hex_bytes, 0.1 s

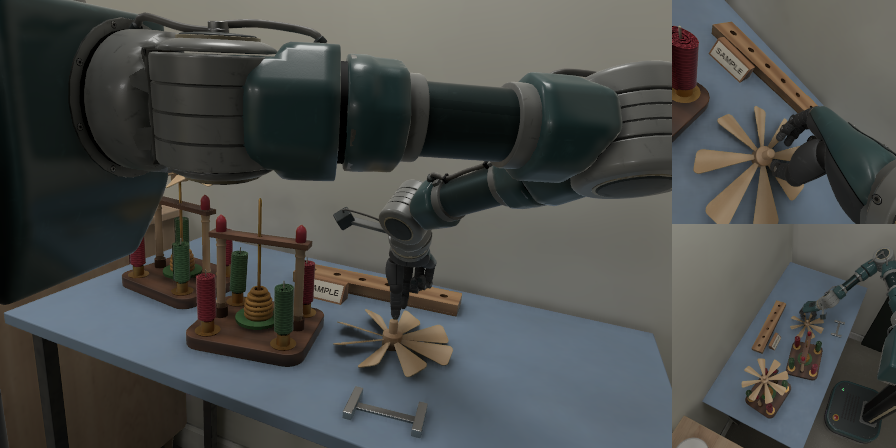R 128 367 778, 0 100 -1, 25 1 97, 29, tips 15 25 124, 24 69 125, 7 70 125, -10 40 66, -22 39 60. Base. Camera 1248, 2 28 96, 100 -6 0

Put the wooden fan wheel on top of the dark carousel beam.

80D80385E800800800B217FC7D180A806815806800800800800807815800800800800800800
